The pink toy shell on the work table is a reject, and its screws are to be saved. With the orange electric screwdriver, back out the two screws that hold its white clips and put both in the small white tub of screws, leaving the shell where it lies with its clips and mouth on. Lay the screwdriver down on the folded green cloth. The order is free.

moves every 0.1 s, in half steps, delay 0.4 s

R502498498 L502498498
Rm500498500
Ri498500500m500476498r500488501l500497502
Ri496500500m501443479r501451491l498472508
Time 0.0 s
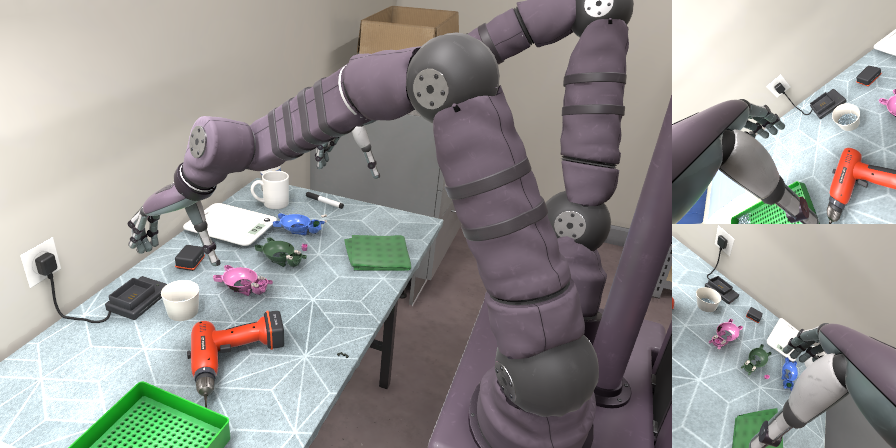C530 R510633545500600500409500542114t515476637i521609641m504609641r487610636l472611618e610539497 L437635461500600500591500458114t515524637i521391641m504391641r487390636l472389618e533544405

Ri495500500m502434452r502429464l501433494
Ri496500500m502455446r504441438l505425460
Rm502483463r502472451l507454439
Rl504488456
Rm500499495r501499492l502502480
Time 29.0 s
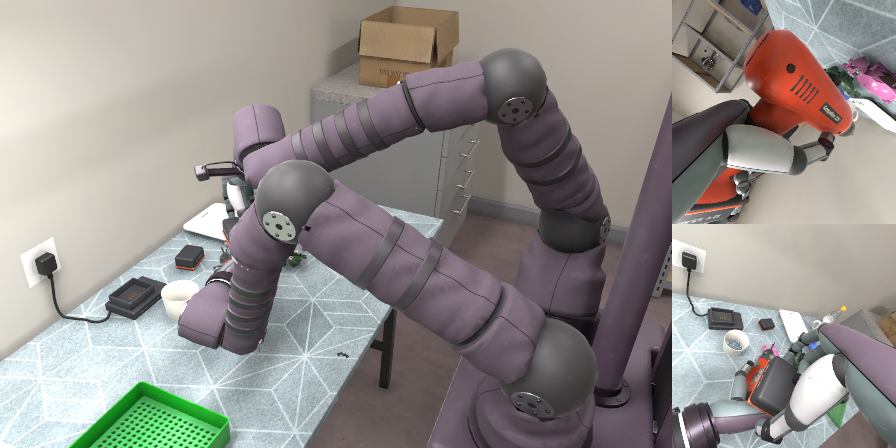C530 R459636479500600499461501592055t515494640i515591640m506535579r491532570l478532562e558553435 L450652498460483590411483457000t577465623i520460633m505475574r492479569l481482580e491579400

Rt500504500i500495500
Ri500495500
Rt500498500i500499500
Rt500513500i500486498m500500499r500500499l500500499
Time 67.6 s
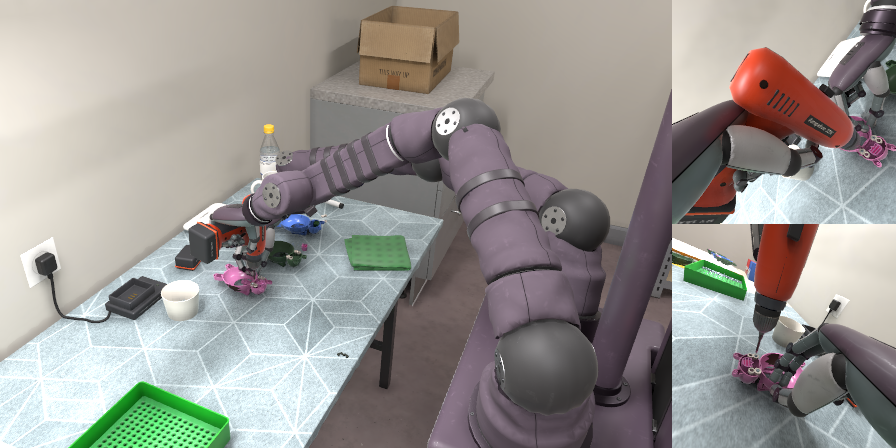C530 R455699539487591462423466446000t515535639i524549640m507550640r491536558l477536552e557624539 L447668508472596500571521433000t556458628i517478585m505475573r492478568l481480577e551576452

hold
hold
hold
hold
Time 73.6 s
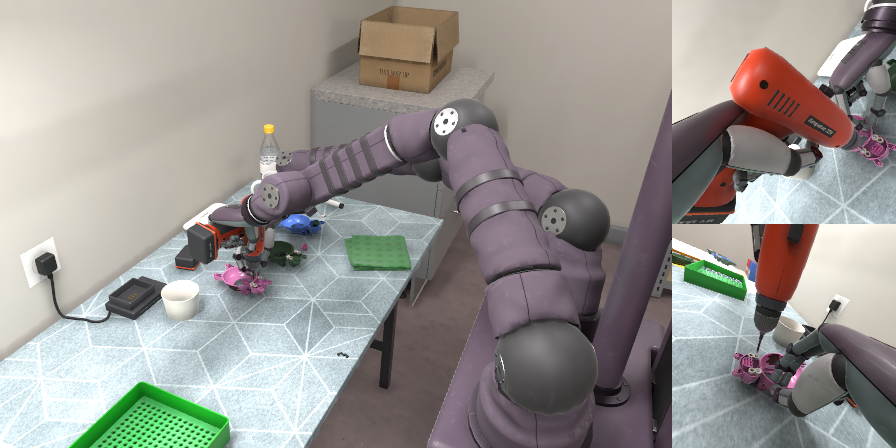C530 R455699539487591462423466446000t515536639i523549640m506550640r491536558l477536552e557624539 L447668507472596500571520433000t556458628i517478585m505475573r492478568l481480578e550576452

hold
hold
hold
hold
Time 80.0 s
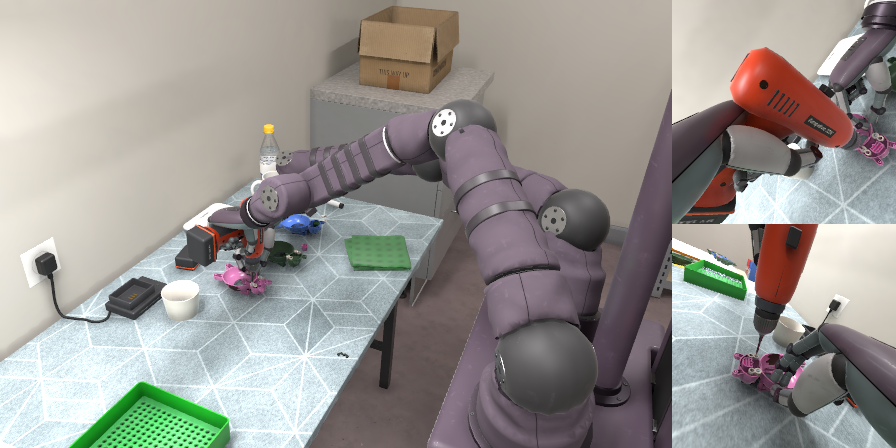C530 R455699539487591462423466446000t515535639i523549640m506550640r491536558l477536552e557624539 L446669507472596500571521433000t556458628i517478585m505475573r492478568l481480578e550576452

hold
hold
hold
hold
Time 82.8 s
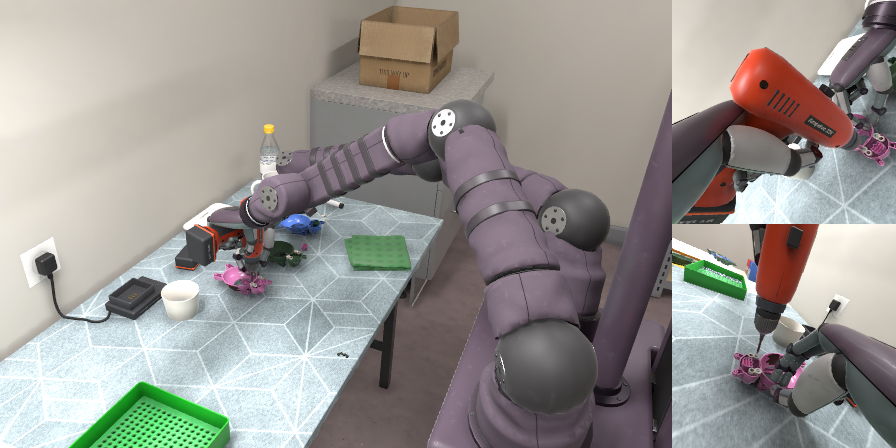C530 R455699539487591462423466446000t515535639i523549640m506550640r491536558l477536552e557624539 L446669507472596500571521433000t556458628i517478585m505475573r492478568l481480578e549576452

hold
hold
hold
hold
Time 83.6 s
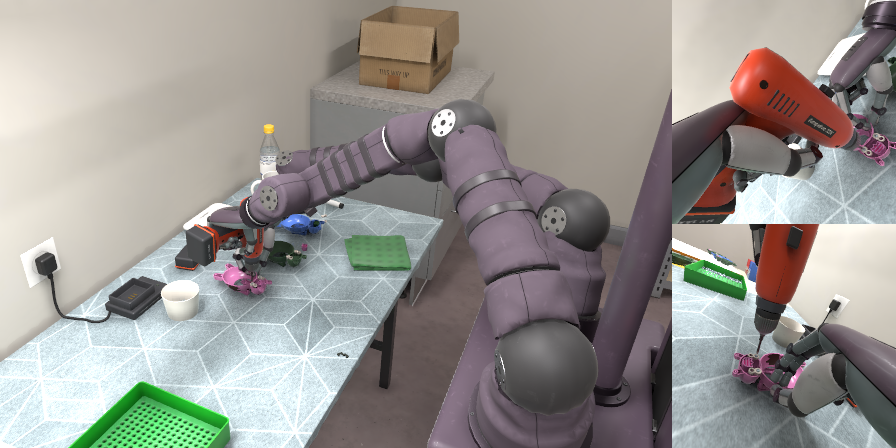C530 R455699539487591462423466446000t515535639i523549640m506550640r491536558l477536552e557624539 L446669507472596500571521433000t556458628i517478585m505475573r492478568l481480578e549576452

Rt503524491i498491496m499486493
hold
hold
hold
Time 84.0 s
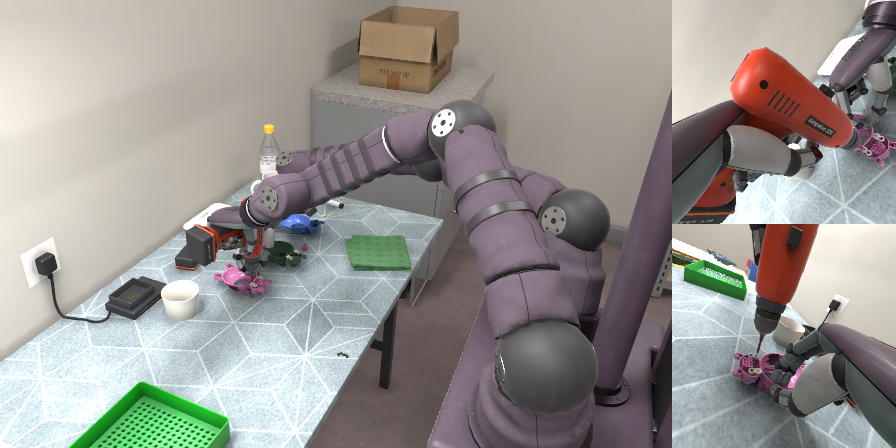C530 R455699539487591462423466446000t515535639i523549640m506550640r491536558l477536552e557624539 L446669507472596500571521433000t556458628i517478585m505475573r492478568l481480578e549576452

hold
hold
hold
hold
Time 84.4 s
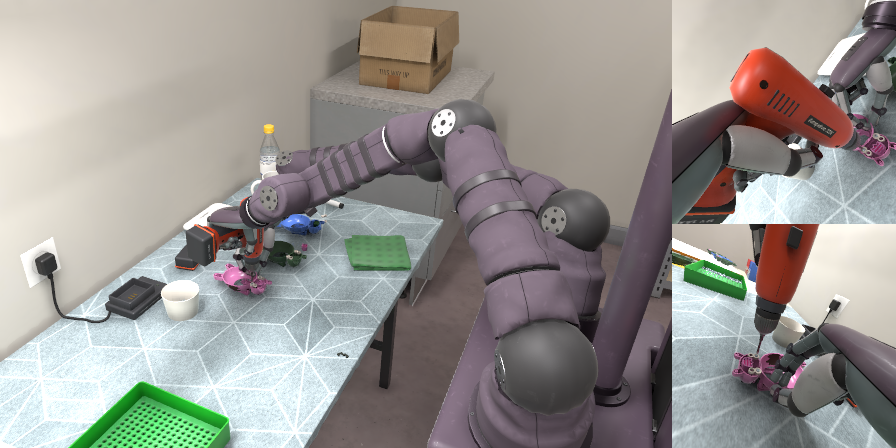C530 R455699539487591462423466446000t515535639i523549640m507550640r491536558l477536552e557624539 L446669507472596500571521433000t556458628i517478585m505475573r492478568l481480578e549576452

hold
hold
hold
hold
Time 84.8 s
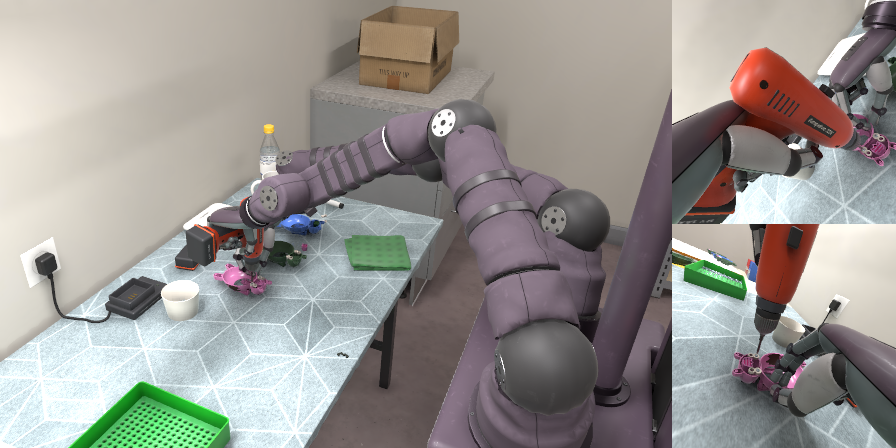C530 R455699539487591462423466446000t515535639i523549640m507550640r491536558l477536552e557624539 L446669507472596500571521433000t556458628i517478585m505475573r492478568l481480578e549576452

hold
hold
hold
hold
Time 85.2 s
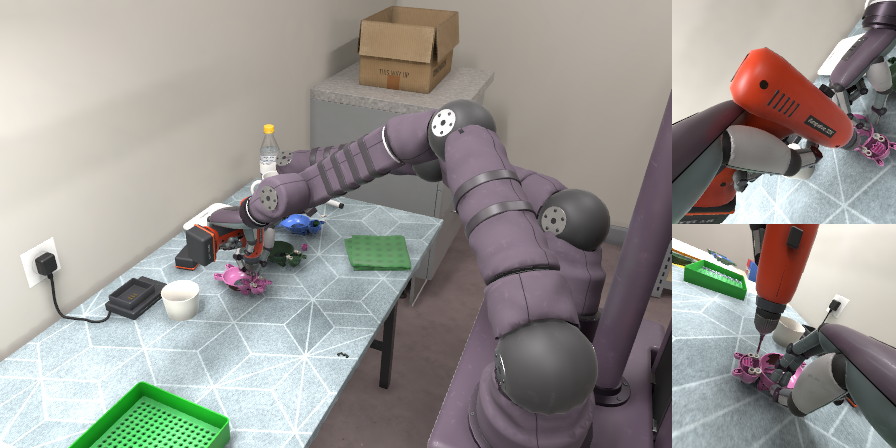C530 R455699539487591462423466446000t515535639i523549640m507550640r491536558l477536552e557624539 L446669507472596500571521433000t556458628i517478585m505475573r492478568l481480578e549576452

hold
hold
hold
hold
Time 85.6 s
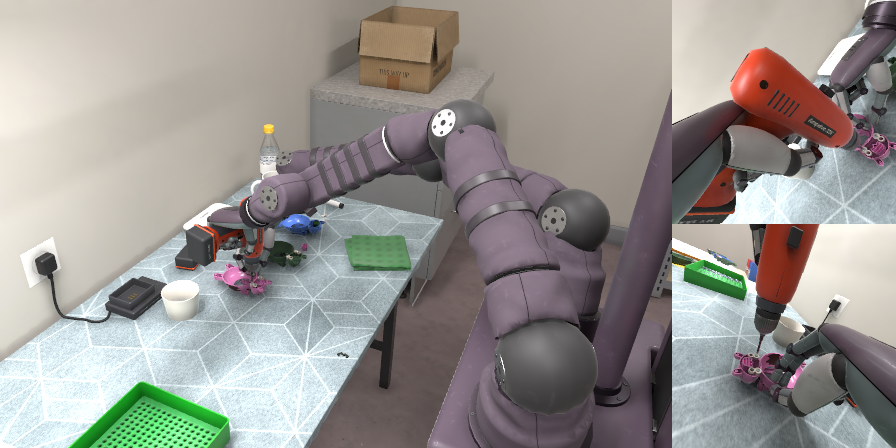C530 R455699539487591462423466446000t515535639i523549640m507550640r491536558l477536552e557624539 L446669507472596500571521433000t556458628i517478585m505475573r492478568l481480578e549576452

L502494498
L502496498
L502498498
L502500498
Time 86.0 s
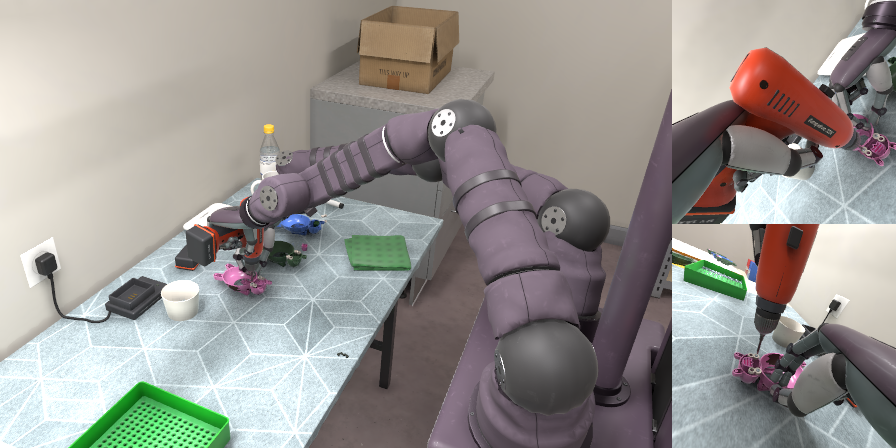C530 R455699539487591462423466446000t515535639i523549640m507550640r491536558l477536552e557624539 L446669507472596500571521433000t556458628i517478585m505475573r492478568l481480578e549576452

L501498496
L501498496
hold
L501494496
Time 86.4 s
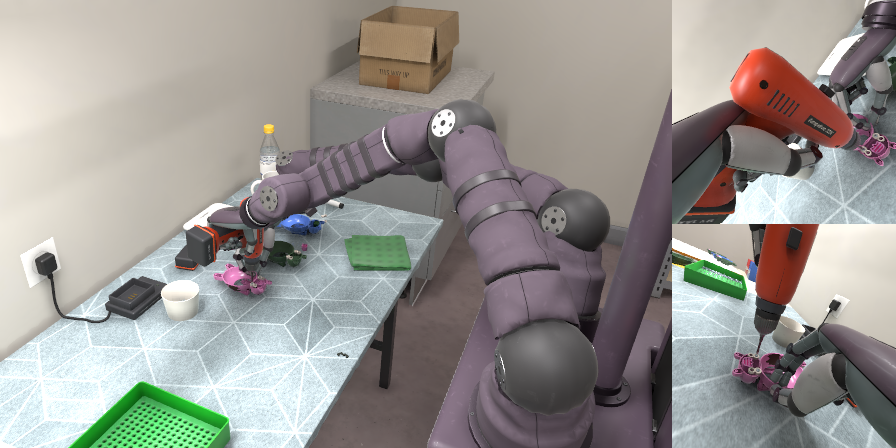C530 R455699539487591462423466446000t515535639i523549640m507550640r491536558l477536552e557624539 L446669507472596500571520433000t556458628i517478585m505475573r492478568l481480578e549576452

L502492498
L502490498
L502488498
Rt502524490m498486491
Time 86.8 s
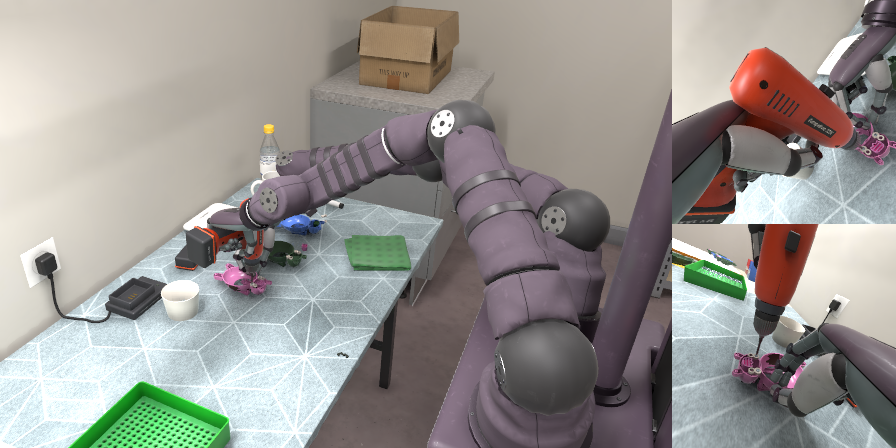C530 R455699539487591462423466446000t515535639i523549640m507550640r491536558l477536552e557624539 L446670507472596500571521433000t556458628i517478585m505475573r492478568l481480578e549576452

L502488498
hold
Rm499487493 L502488500
L502486500
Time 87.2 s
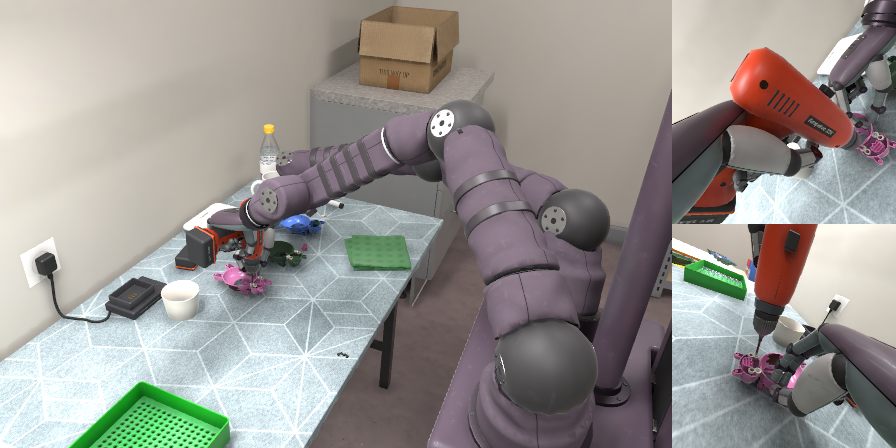C530 R455699539487591462423466446000t515535639i523549640m507550640r491536558l477536552e557624539 L446670507472596500571520433000t556458628i517478585m505475573r492478568l481480578e549576452

L502482500
L502480500
L502476498
L502476498
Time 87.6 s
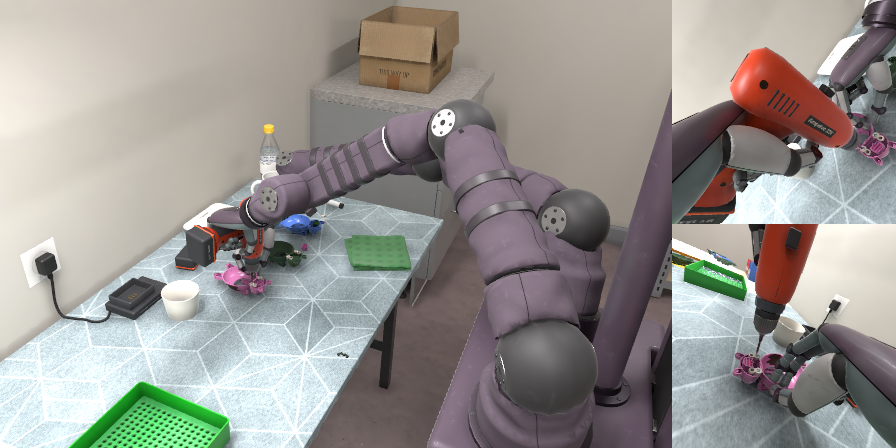C530 R455699538487591462423466446000t515535639i523549640m505550640r491536558l477536552e557624539 L446669507472596500571520433000t556458628i517478585m505475573r492478568l481480578e549576452

L502480498
hold
hold
hold
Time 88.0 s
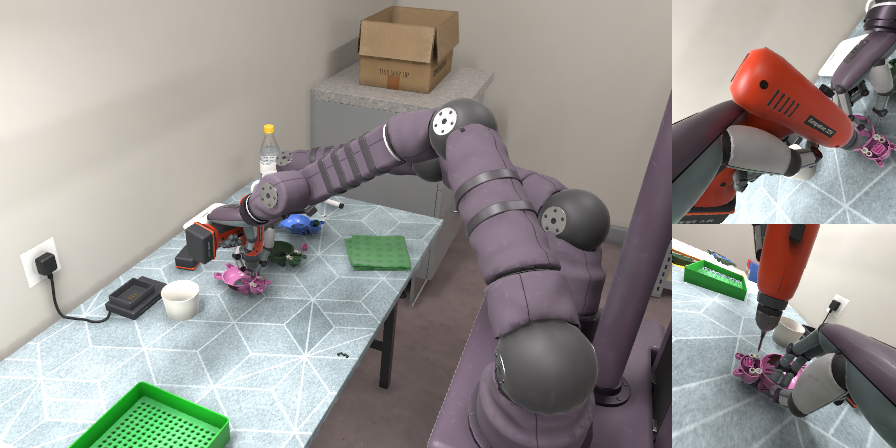C530 R455699539487591462423466446000t515535639i523549640m505550640r491536558l477536552e557624539 L446667507472596500571521433000t556458628i517478585m505475573r492478568l481480578e550575451

hold
hold
hold
hold
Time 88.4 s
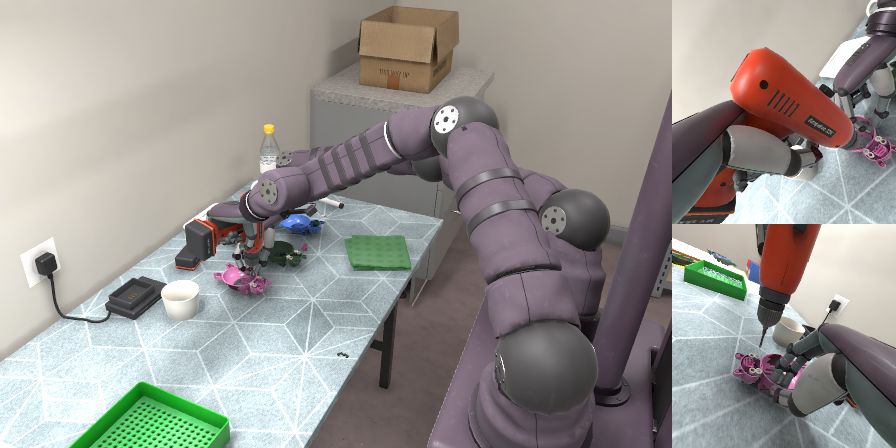C530 R455699539487591462423466446000t515535639i523549640m505550640r491536558l477536552e557624539 L446666507472596500571521433000t556458628i517478585m505475573r492478568l481480578e550574451

hold
hold
hold
hold
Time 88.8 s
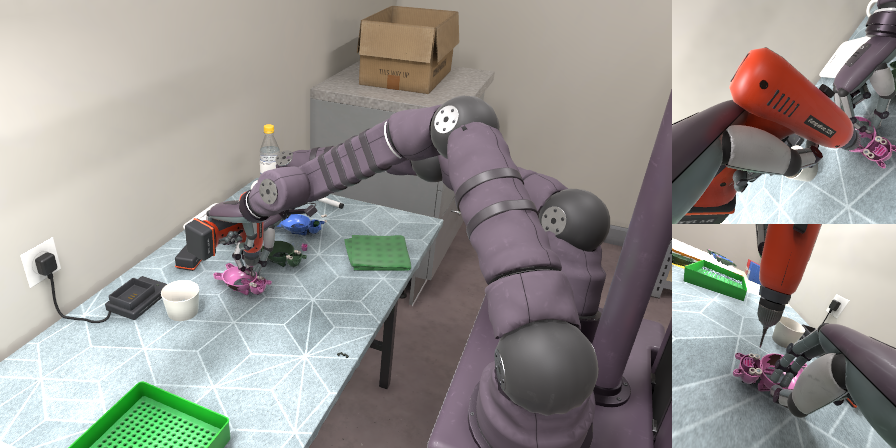C530 R455699539487591462423466446000t515535639i523549640m505550640r491536558l477536552e557624539 L446666507472596500571521433000t556458628i517478585m505475573r492478568l481480578e550574451

hold
hold
hold
hold
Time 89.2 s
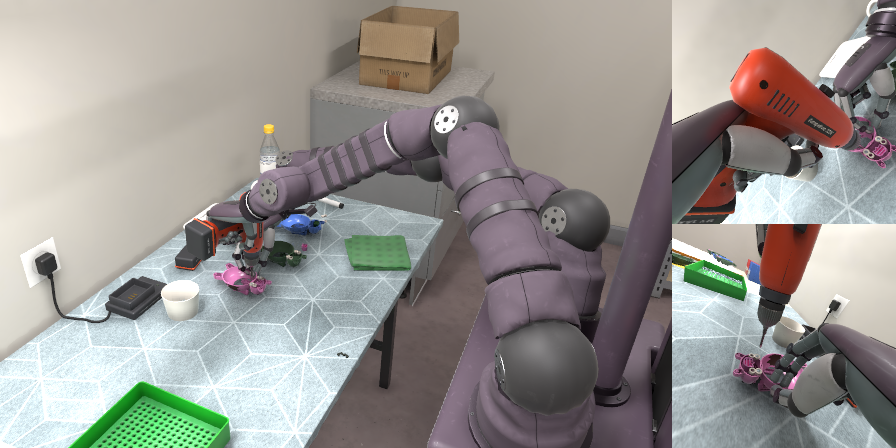C530 R455699539487591462423466446000t515535639i523549640m505550640r491536558l477536552e557624539 L446666507472596500571521433000t556458628i517478585m505475573r492478568l481480578e550574451

hold
hold
hold
hold
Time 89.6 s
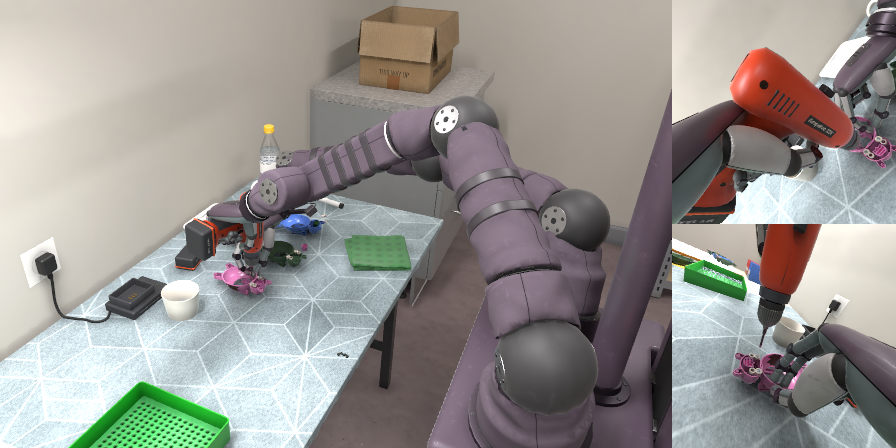C530 R455699539487591462423466446000t515535639i523549640m505550640r491536558l477536552e557624539 L446666507472596500571521433000t556458628i517478585m505475573r492478568l481480578e550574451

hold
hold
hold
hold
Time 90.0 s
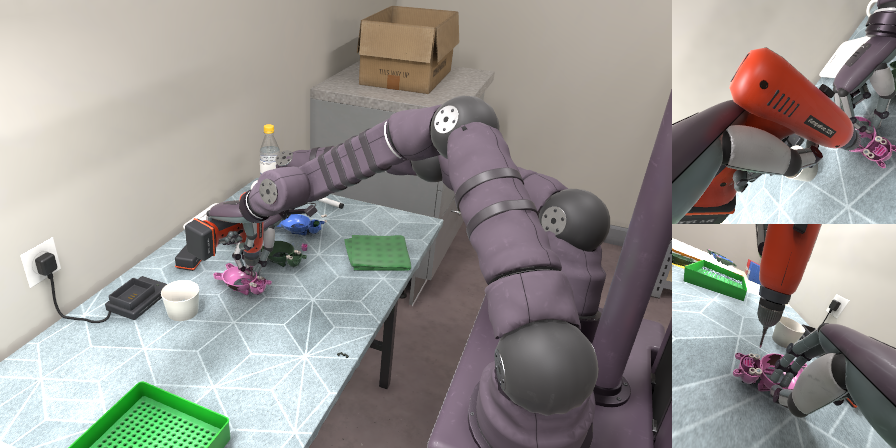C530 R455699539487591462423466446000t515535639i523549640m505550640r491536558l477536552e557624539 L446666507472596500571521433000t556458628i517478585m505475573r492478568l481480578e550574451

hold
hold
hold
hold
